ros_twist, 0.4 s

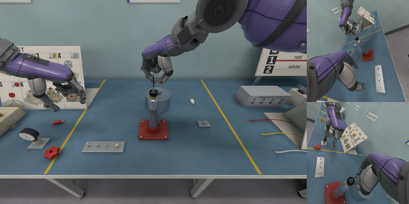R 512 0 235, 5 8 -100, 64 76 10, 0, tips 17 37 106, 19 51 108, 6 43 68, -10 41 60. L 450 235 203, 0 1 -100, -49 87 0, 32, tips 15 -14 124, 15 -79 126, 6 -44 74, -10 -40 65. Base. Head 0 40. Camera 203 0 417, 77 0 -64, 0 -100 0

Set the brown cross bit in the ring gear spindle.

right_twist: {linear: {x: 0.002, y: 0.000, z: -0.008}, angular: {x: 0.06, y: 0.08, z: 0.00}}
right_gripper: {position: 0.000}
right_thumb: {thumb_x: 0.000, thumb_y: 0.000, thumb_z: 0.000}
right_index: {index_x: 0.000, index_y: 0.000, index_z: 0.000}
right_middle: {middle_x: 0.000, middle_y: 0.000, middle_z: 0.000}
right_ring: {ring_x: 0.000, ring_y: 0.000, ring_z: 0.000}
left_twist: {linear: {x: 0.000, y: 0.000, z: 0.000}, angular: {x: 0.00, y: 0.00, z: 0.00}}
left_gripper: {position: 0.032}
left_thumb: {thumb_x: 0.000, thumb_y: 0.000, thumb_z: 0.000}
left_index: {index_x: 0.000, index_y: 0.000, index_z: 0.000}
left_middle: {middle_x: 0.000, middle_y: 0.000, middle_z: 0.000}
left_ring: {ring_x: 0.000, ring_y: 0.000, ring_z: 0.000}
cmd_vel: {linear: {x: 0.000, y: 0.000}, angular: {z: 0.000}}
head: {pan: 0.00, tilt: 0.00}
